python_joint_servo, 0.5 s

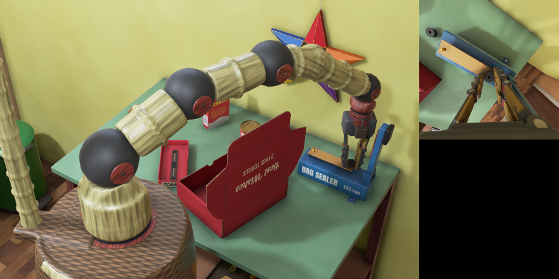R joints 42 67 13 46 0 54 124, 622 -531 109, 0 1 -100, 24 -97 -1, 25. Torso joints 456. Base. Camera -898 -463 1425, 74 19 -64, 24 -97 -1
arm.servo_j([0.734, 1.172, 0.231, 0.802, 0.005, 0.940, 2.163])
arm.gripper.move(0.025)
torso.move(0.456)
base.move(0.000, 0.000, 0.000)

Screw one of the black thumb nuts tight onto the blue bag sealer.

arm.servo_j([0.734, 1.177, 0.227, 0.794, 0.006, 0.950, 2.567])
arm.gripper.move(0.036)
